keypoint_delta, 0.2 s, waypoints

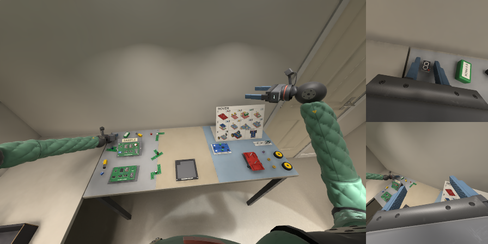R 362 309 572, -66 34 67, 72 1 70, 110. L -613 819 732, -2 57 82, 100 0 2, 34. Base. Camera 841, 0 67 74, 100 0 0

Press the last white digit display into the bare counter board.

L500503499466498501534498503 B500499500
